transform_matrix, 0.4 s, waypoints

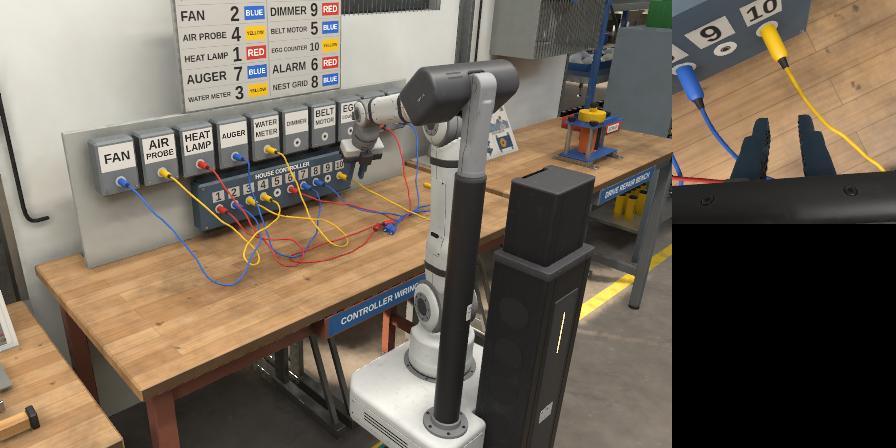R 533 -170 119, 41 -18 -89, -37 -93 1, 24. Base. Camera -616 932 661, 68 -61 -40, -67 -75 1
matrix: 0.833 -0.369 0.412 0.533 -0.325 -0.929 -0.175 -0.170 0.447 0.012 -0.894 0.119; gripper: 0.024
base: 0.000 0.000 0.000

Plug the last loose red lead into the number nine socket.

matrix: 0.603 -0.735 0.311 0.477 -0.642 -0.678 -0.357 -0.138 0.473 0.016 -0.881 0.109
